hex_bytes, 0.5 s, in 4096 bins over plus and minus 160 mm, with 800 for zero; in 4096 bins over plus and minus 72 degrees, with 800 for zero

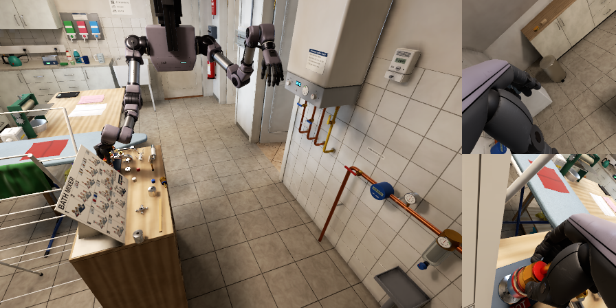R -671 725 972, -1 100 -1, -85 0 52, 23, tips 13 27 124, 22 65 125, 5 65 125, -12 43 56, -28 40 51. L 184 301 1088, 0 100 0, -25 0 97, 96, tips 15 12 123, 26 -105 124, 5 -106 125, -16 -106 122, -40 -102 103. Base. Camera 831, 1 57 82, 100 -3 0

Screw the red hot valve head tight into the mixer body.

7FE8068007FD7FE8B6E7A7ED76282F80B83481080083A81D800800800800800800800800800800800800000800800800800800800800800800800800800800800800800800800
